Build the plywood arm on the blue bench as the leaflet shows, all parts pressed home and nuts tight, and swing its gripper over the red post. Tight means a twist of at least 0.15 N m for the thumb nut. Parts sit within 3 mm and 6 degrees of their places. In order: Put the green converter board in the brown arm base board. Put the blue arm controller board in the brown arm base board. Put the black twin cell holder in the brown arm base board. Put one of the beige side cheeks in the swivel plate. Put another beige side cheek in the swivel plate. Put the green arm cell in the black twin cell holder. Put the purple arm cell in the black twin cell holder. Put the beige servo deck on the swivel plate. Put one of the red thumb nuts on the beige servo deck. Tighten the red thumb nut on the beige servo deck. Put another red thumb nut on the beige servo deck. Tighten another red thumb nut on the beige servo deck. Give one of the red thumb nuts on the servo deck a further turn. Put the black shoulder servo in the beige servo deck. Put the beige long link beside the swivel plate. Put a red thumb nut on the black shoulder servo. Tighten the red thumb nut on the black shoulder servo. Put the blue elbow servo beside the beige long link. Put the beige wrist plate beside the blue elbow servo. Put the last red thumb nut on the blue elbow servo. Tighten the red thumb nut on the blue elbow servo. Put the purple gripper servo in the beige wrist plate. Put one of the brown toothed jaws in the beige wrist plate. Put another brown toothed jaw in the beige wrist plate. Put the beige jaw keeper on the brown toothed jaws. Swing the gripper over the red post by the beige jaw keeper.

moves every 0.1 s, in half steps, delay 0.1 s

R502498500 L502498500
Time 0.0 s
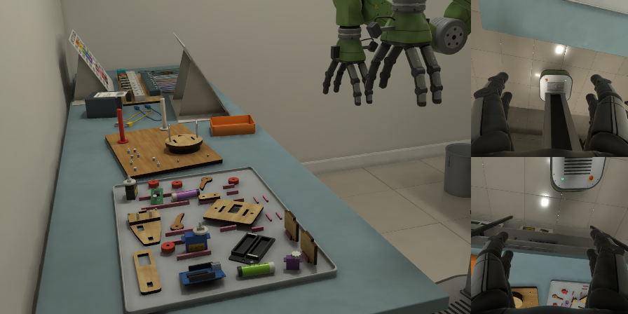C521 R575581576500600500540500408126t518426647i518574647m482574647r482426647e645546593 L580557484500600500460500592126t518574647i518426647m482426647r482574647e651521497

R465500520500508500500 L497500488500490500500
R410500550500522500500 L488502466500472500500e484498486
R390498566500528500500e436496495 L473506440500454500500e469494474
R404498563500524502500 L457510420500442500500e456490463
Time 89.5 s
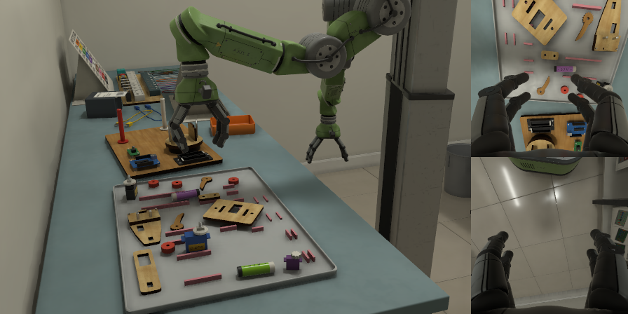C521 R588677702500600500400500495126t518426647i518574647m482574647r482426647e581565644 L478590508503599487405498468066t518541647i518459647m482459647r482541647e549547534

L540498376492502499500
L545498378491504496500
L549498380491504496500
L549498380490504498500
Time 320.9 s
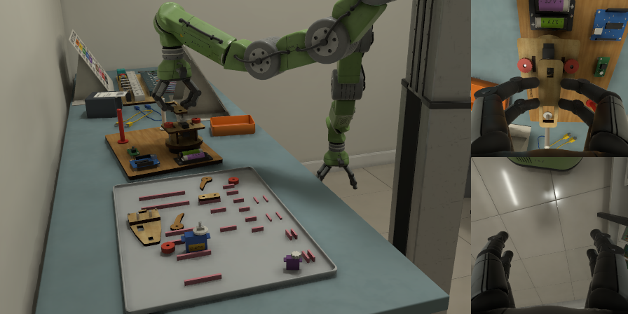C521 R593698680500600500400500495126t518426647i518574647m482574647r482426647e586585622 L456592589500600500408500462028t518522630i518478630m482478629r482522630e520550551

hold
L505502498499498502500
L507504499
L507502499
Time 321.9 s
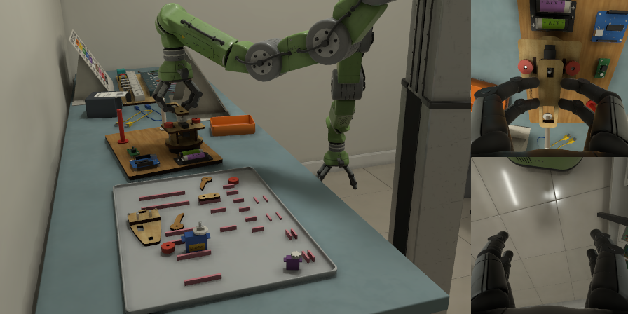C521 R593698680500600500400500495126t518426647i518574647m482574647r482426647e586585622 L457592588499600500408499461028t518522630i518478630m482478629r482522630e521551550

L502500501
L503502499
L503504497
L503504497
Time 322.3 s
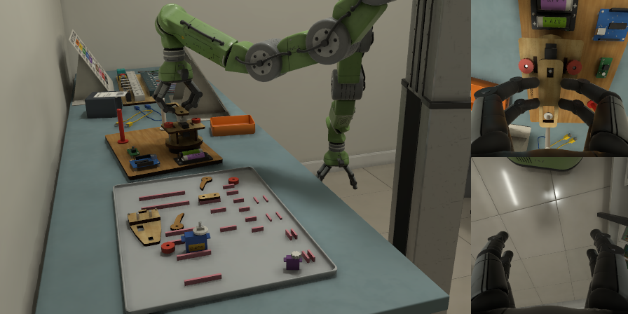C521 R593698680500600500400500495126t518426647i518574647m482574647r482426647e586585622 L457593589500600500408500461028t518522630i518478630m482478629r482522630e521551550

L501504498
L501504498
hold
hold
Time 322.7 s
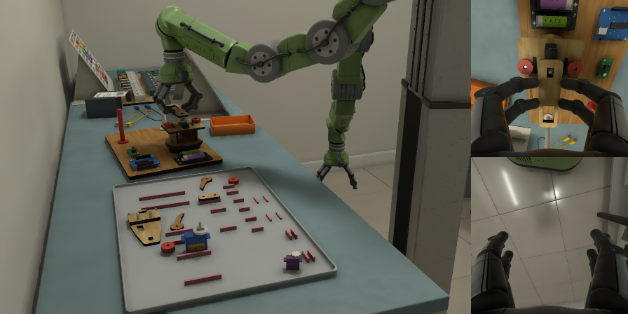C521 R593698680500600500400500495126t518426647i518574647m482574647r482426647e586585622 L457594589500600500408500461028t518522630i518478630m482478629r482522630e521552550

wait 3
L503502499m500507498
L503508499
L501508498
L502508496
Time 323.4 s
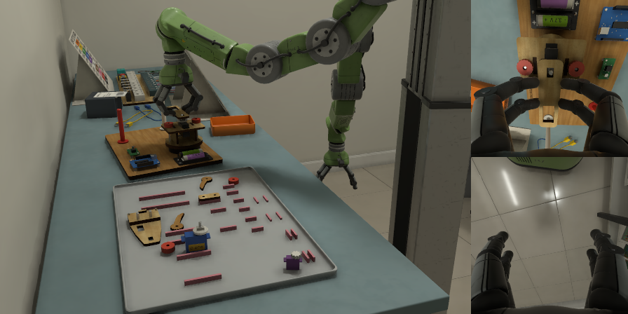C521 R593698680500600500400500495126t518426647i518574647m482574647r482426647e586585622 L457595589500600500408500461028t518522630i518478630m482478630r482522630e521552550

L502508496
L503508497
L503504499
hold
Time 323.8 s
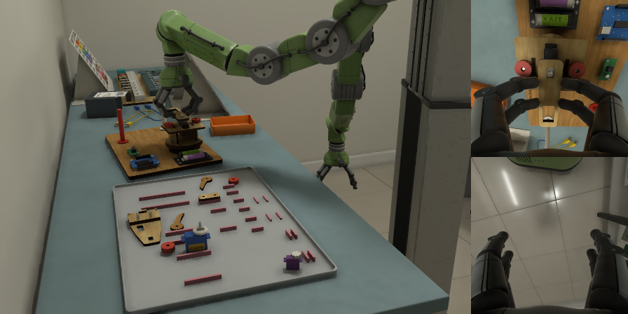C521 R593698680500600500400500495126t518426647i518574647m482574647r482426647e586585622 L457597589500600501408500461028t518522630i518478629m482478630r482522630e521553550

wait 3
L503500497t500498499i500504498m500504499r500496498
L502498496t500499500i500501500m500501500r500499500
Lt500501500i500499500m500499500r500501500
L502498496500498500500t500502500i500498500m500498500r500502500
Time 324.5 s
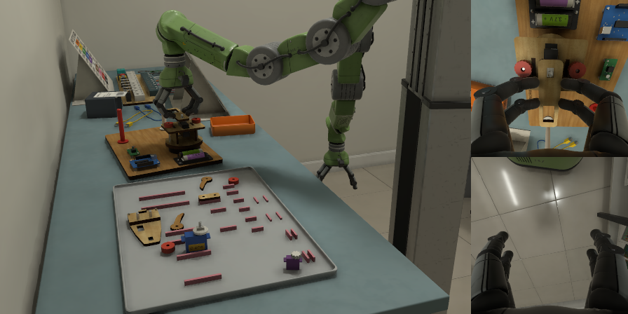C521 R593698680500600500400500495126t518426647i518574647m482574647r482426647e586585622 L457597589500600501408500461028t518523630i518478629m482478630r482522630e521553550

Lt500503500i500497500m500497500r500503500
L503498499t500504500i500496500m500496500r500504500
L503490499t500506500i500494500m500494500r500506500
L503480499i500495501m500495501
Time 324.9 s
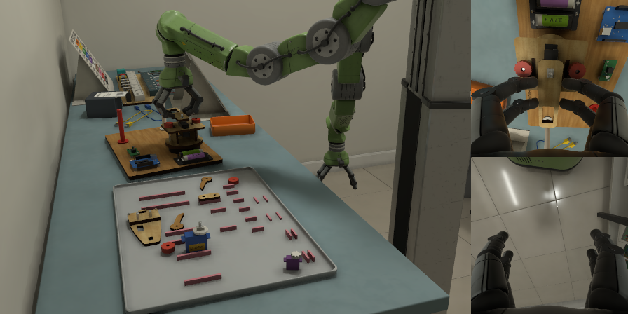C521 R593698680500600500400500495126t518426647i518574647m482574647r482426647e586585622 L457597589500600500408500460034t518525630i518476630m482475630r482524630e521553550

L501450498t500503501r500504501
L501428498i500498501
L501444498
L503478499
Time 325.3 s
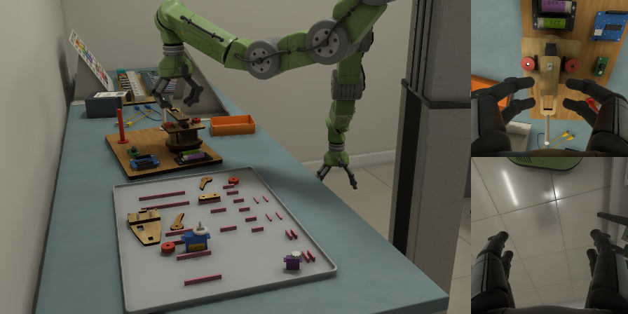C521 R593698680500600500400500495126t518426647i518574647m482574647r482426647e586585622 L457588589500600501408500460043t518530631i518471630m482471631r482529631e520549551

hold
hold
hold
Lt501501502i500498502m500498502r500502502
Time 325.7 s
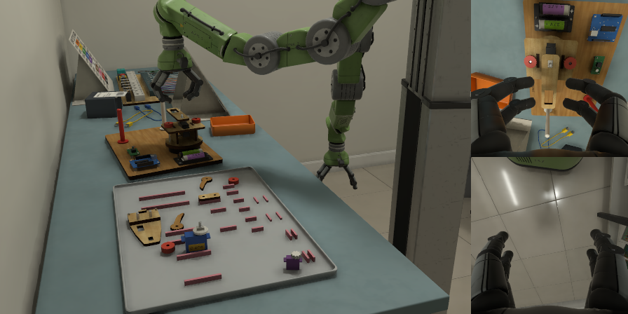C521 R593698680500600500400500495126t518426647i518574647m482574647r482426647e586585622 L457585589500600500408500460044t518530631i518470631m482471631r482530631e520547551

Lt501510510i500489510m500488510r500511510
Lt500522515i500473516m500473516r500527516
Lt500538513i500467514m500467514r500533514
Lt500530507i500471507m500472507r500529507
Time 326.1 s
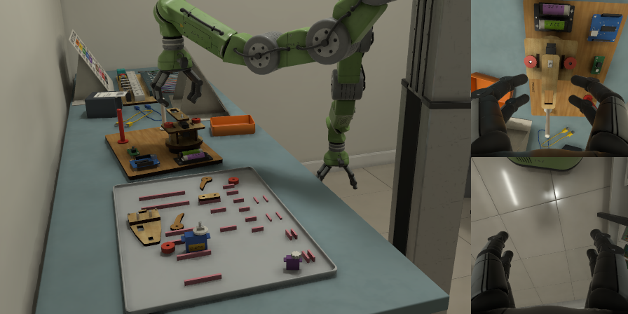C521 R593698680500600500400500495126t518426647i518574647m482574647r482426647e586585622 L457585589500600500408500460077t519545643i518452644m482452644r482548644e520547551

Lt500520501i500480501m500480501r500520501
Lt500509499r500510499
hold
hold
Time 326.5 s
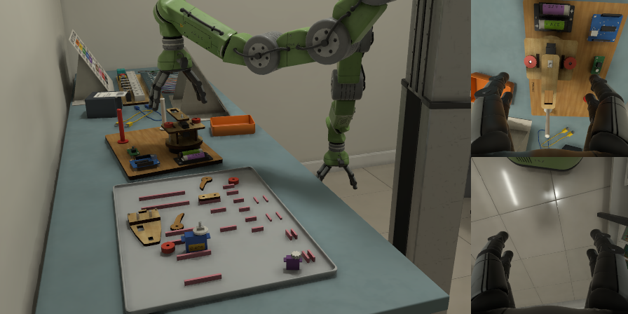C521 R593698680500600500400500495126t518426647i518574647m482574647r482426647e586585622 L457585589500600500408500460126t518573647i518426647m482426647r482573647e520547551

hold
Re500502500 L503498464500488500500t500491500i500506500m500506500r500495500e509500480
Re500504500 L503498429500476500500t500488500i500511500m500511500r500489500e516500459
Re500504500 L506498399499464502500t500489500i500511500m500511500r500489500e525500443
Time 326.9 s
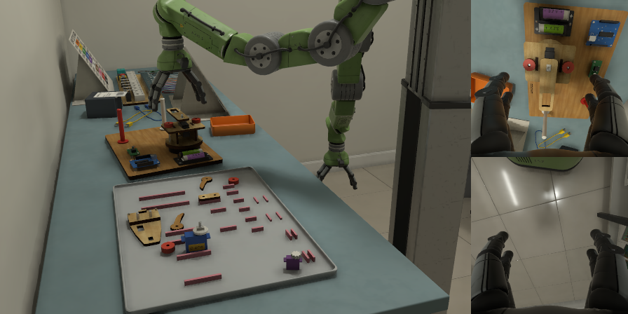C521 R593698680500600500400500495126t518426647i518574647m482574647r482426647e586585622 L457585585500600500411500455124t518570647i518429647m482429647r482571647e520547550

L507498382499458502500t500492499i500510499m500510499r500489499
L505498375497456501500t500494499i500510499m500510499r500489499
L504498375497456501500t500495500i500511500m500511500r500489500
L500498377497454501500t500495500i500512500m500512500r500488500
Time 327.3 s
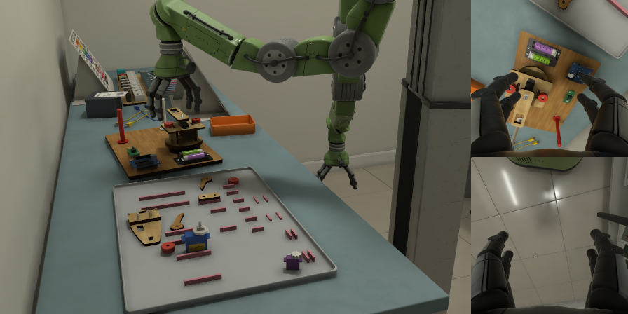C521 R593698680500600500400500495126t518426647i518574647m482574647r482426647e586585621 L458584561498600500428498431099t518558646i518443647m482443647r482556646e526549537

L498498377497454501500t500493500i500512500m500512500r500487500
L495498375497454501500t500492500i500512500m500512500r500488500
L495498375499454502500t500492500i500512500m500512500r500488500
L495498375498456504500t500492500i500512500m500512500r500488500
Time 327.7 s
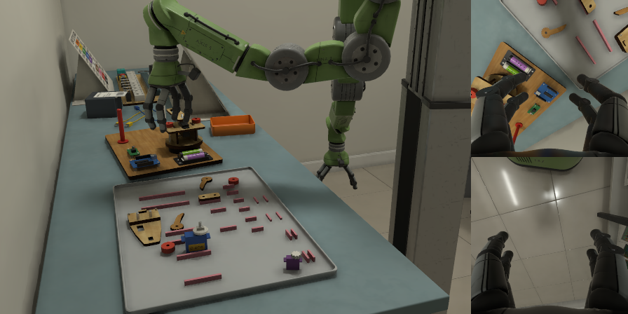C521 R593698680500600500400500495126t518426647i518574647m482574647r482426647e586585621 L457584535497600498455497411077t518550647i518457647m482457647r482542646e529551526

L496498376498456504500t500491500i500512500m500512500r500488500
L498498377499456502500t500491500i500512500m500512500r500488500
L502496378499456502500t500490500i500510500m500510500r500495500
L506496378498456504500t500488500i500505500m500505500r500495500
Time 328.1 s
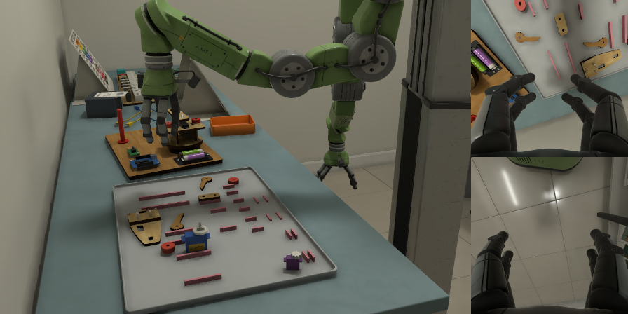C521 R593698680500600500400500495126t518426647i518574647m482574647r482426647e586585621 L456584509496600498486497401052t518539647i518471647m482471647r482528647e529552515

L510498380498456504500t500488500i500504500m500504500r500496500
L512498380498456504500t500498500r500498500
L515496379498456504500t500497499i500509498m500509498r500491498
L517496378500454504500t500497500i500501500m500501500r500499500
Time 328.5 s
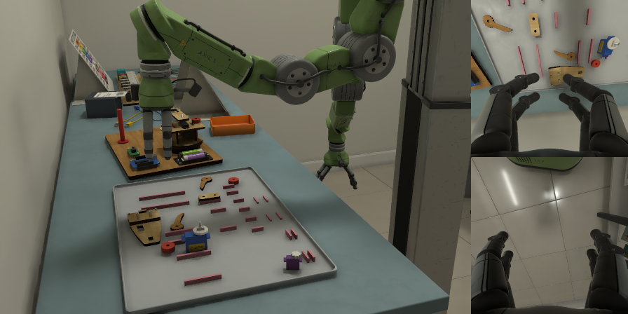C521 R593698680500600500400500495126t518426647i518574647m482574647r482426647e586585621 L458584483494600496519497402037t518529647i518476647m482476647r482525647e529554505

L516496380500454504500t500497499i500503499m500503499r500498499
L512498389499452506500t500493499i500507498m500507498r500492498
L507502400499452506500t500497501i500497501m500497501r500502501
L504520412498464504500t500497499i500503499m500503499r500497499
